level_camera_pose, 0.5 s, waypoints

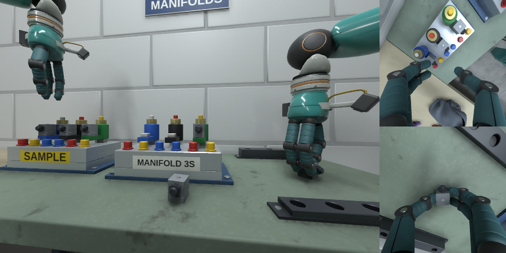R 245 79 262, -1 100 0, -89 0 -46, 20, tips 0 -19 145, 12 18 146, -12 18 146. L -357 -88 318, 0 100 1, 55 1 -83, 45, tips 0 31 145, 12 -31 147, -12 -31 146. Base. Head 6 0. Camera 105, 0 0 100, 100 0 0
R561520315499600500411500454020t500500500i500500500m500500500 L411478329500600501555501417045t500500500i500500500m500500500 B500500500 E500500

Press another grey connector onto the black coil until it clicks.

R561515315499600500411499455005t500513495i500491497m500491497 L411478330500600501555501417045i500501500
